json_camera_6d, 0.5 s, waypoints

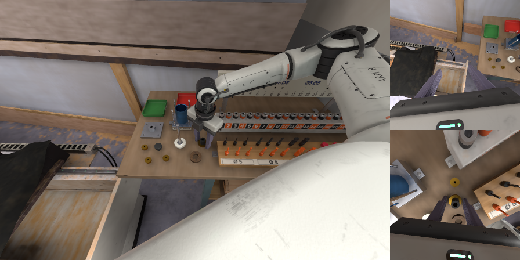R 34 53 574, 0 64 77, 75 51 -43, 50. L -447 9 205, -14 19 97, 96 -23 18, 85. Base. Head -26 50. Camera 488, 0 -64 -77
{"right": {"position": [0.034, 0.053, 0.574], "rotation": [0.663, -0.576, 0.478, 0.749, 0.508, -0.426], "gripper": 0.050}, "left": {"position": [-0.447, 0.009, 0.205], "rotation": [-0.253, -0.956, 0.147, 0.957, -0.226, 0.181], "gripper": 0.085}, "base": [0.000, 0.000, 0.000], "head": [-0.462, 0.874]}

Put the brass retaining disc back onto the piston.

{"right": {"position": [0.033, 0.046, 0.566], "rotation": [0.663, -0.576, 0.478, 0.749, 0.508, -0.426], "gripper": 0.028}, "left": {"position": [-0.447, 0.009, 0.205], "rotation": [-0.253, -0.956, 0.147, 0.957, -0.226, 0.181], "gripper": 0.085}, "base": [0.000, 0.000, 0.000], "head": [-0.462, 0.873]}
